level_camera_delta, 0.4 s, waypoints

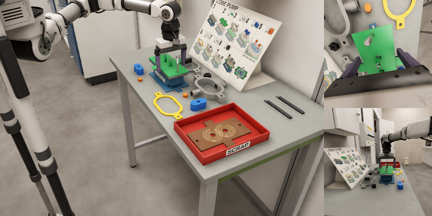R 21 547 1063, 0 100 0, -90 0 -43, 104. Camera 633, -2 58 81, 100 3 0

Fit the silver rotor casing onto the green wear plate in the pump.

R509457495500500500503
